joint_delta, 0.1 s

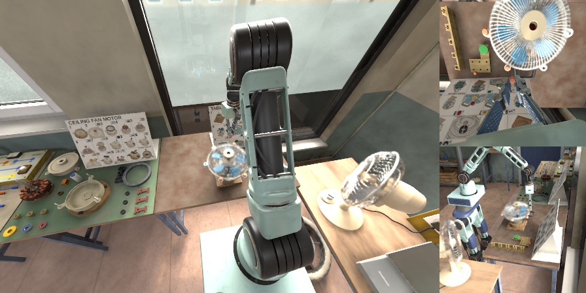R joints -3 36 -11 92 8 52 -26, 565 -46 234, 0 0 -100, -27 96 -1, 14. Torso joints 455. Base. Camera -3 121 789, 65 -12 -75, -18 -98 0

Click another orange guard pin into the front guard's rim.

R457479523515480509493486 B500500500
